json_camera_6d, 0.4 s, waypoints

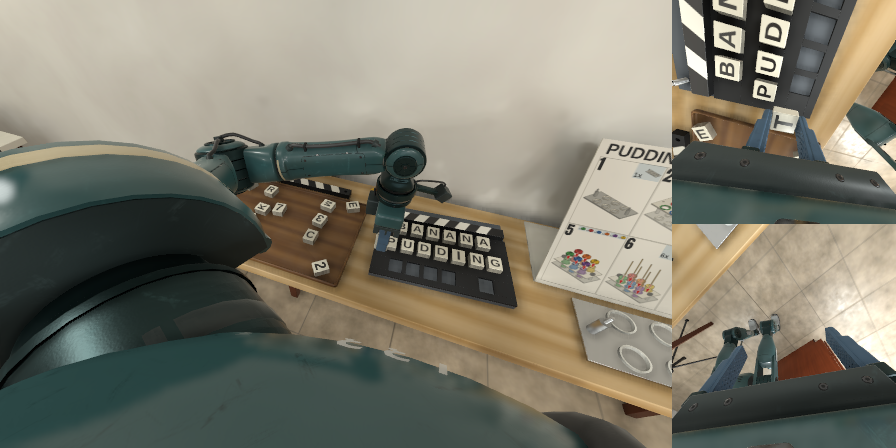R 409 248 130, 0 67 74, 71 52 -47, 110. L 101 31 562, -3 67 74, -26 71 -65, 33. Base. Head 45 47. Camera 509, 0 -68 -73
{"right": {"position": [0.409, 0.248, 0.130], "rotation": [0.705, -0.522, 0.480, 0.709, 0.522, -0.474], "gripper": 0.110}, "left": {"position": [0.101, 0.031, 0.562], "rotation": [0.965, 0.211, -0.155, -0.260, 0.712, -0.652], "gripper": 0.033}, "base": [0.000, 0.000, 0.000], "head": [0.782, 0.826]}

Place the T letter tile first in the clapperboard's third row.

{"right": {"position": [0.408, 0.248, 0.130], "rotation": [0.705, -0.522, 0.480, 0.709, 0.522, -0.473], "gripper": 0.110}, "left": {"position": [0.133, 0.067, 0.558], "rotation": [0.963, 0.211, -0.167, -0.269, 0.712, -0.648], "gripper": 0.028}, "base": [0.000, 0.000, 0.000], "head": [0.782, 0.826]}
